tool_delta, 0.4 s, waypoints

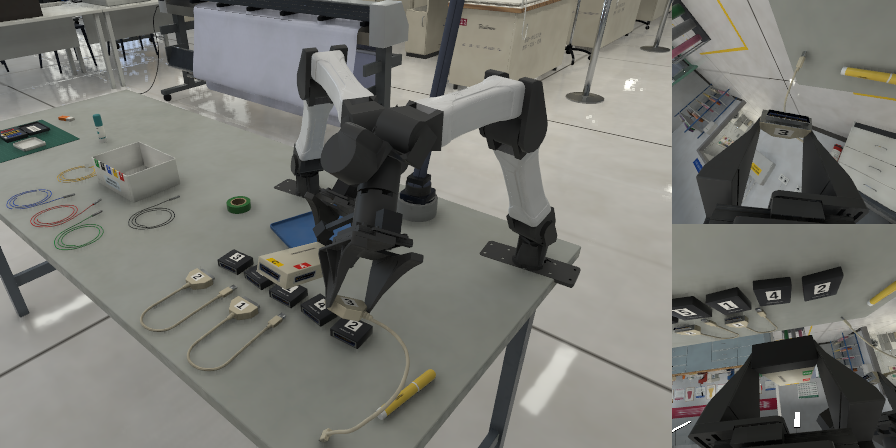R -10 525 760, -50 67 -55, 75 3 -66, 70. L 7 451 535, -16 67 -73, 88 43 20, 55. Camera 645, -1 52 85, 100 2 0

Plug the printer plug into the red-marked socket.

R508560487503474518495 L490518440496484463495
